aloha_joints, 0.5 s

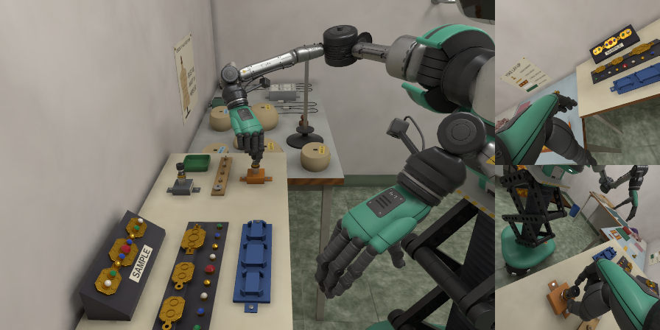R joints 109 69 -113 74 -47 87 78, 466 -397 901, -2 -1 -100, -19 98 -1, 17, tips 15 25 125, 15 69 126, 7 43 74, -10 40 66, -22 39 59. L joints 58 55 -38 133 51 -98 55, 457 180 993, 0 0 -100, -100 0 0, 96, tips 15 12 123, 21 -106 124, 4 -106 125, -12 -107 122, -28 -104 102. Torso joints 226. Base. Camera 696 551 1388, -19 -86 -47, -97 24 -5
[1.005, 0.966, -0.658, 2.314, 0.884, -1.708, 0.963, 1.00, 0.015, 0.012, 0.123, 0.021, -0.106, 0.124, 0.004, -0.106, 0.125, -0.012, -0.107, 0.122, -0.028, -0.104, 0.102, 1.907, 1.209, -1.970, 1.296, -0.814, 1.510, 1.365, 0.18, 0.015, 0.025, 0.125, 0.015, 0.069, 0.126, 0.007, 0.043, 0.074, -0.010, 0.040, 0.066, -0.022, 0.039, 0.059, 0.226, 0.000, 0.000, 0.000]

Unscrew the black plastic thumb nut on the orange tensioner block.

[1.005, 0.965, -0.659, 2.312, 0.883, -1.707, 0.962, 1.00, 0.015, 0.012, 0.123, 0.021, -0.106, 0.124, 0.004, -0.106, 0.125, -0.012, -0.107, 0.122, -0.028, -0.104, 0.102, 1.951, 1.552, -1.937, 1.720, -1.094, 0.988, 2.259, 0.17, 0.016, 0.024, 0.125, 0.015, 0.069, 0.126, 0.007, 0.043, 0.074, -0.010, 0.040, 0.066, -0.021, 0.039, 0.059, 0.226, 0.000, 0.000, 0.000]
